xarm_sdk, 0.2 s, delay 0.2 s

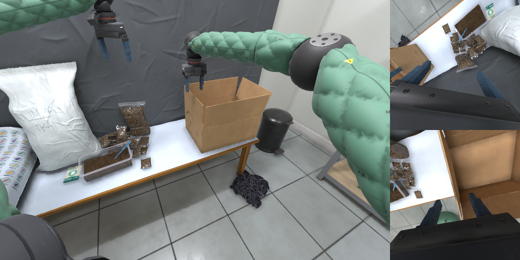R 873 318 368, 0 0 -100, 68 -73 0, 66. L 698 602 533, 0 0 -100, 0 100 0, 110. Camera 142 38 693, 74 28 -61, 36 -93 0
right.set_servo_cartesian([872.6, 318.3, 367.6, 180.0, 0.1, 42.9])
right.set_gripper_position(507)
left.set_servo_cartesian([698.2, 601.8, 532.8, -180.0, -0.1, -179.9])
left.set_gripper_position(850)

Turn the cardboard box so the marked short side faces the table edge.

right.set_servo_cartesian([873.3, 318.5, 344.3, 179.8, -0.2, 42.9])
right.set_gripper_position(376)
left.set_servo_cartesian([698.3, 602.0, 532.6, -180.0, 0.0, -179.9])
